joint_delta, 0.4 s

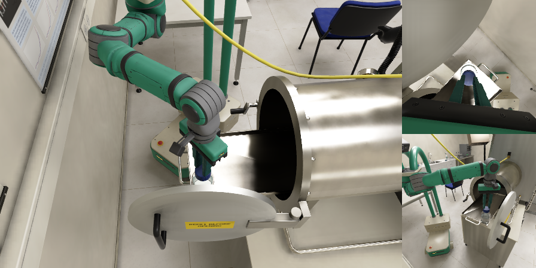R joints -27 115 -94 61 -66 98 99, 440 595 159, 0 0 -100, -19 -98 0, 24. Camera 738 834 861, -45 -37 -82, -63 78 0

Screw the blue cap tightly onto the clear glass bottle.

R501477544501460524034500
